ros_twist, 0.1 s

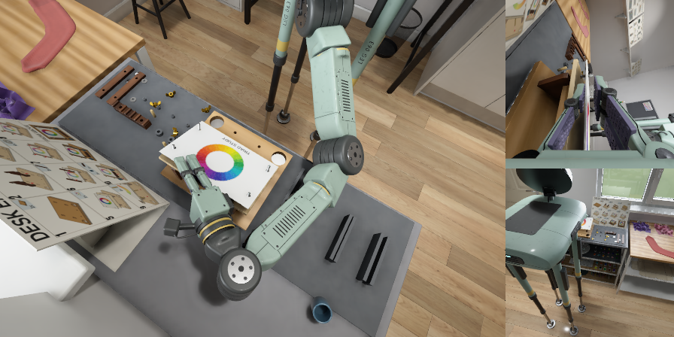R 714 -39 911, -44 -88 -19, -39 -1 92, 13. Base. Camera 804 170 1375, -34 -18 -92, -57 82 5

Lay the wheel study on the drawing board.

twist: {linear: {x: 0.054, y: -0.035, z: 0.026}, angular: {x: -0.16, y: 0.05, z: 0.27}}
gripper: {position: 0.013}
cmd_vel: {linear: {x: 0.000, y: 0.000}, angular: {z: 0.00}}
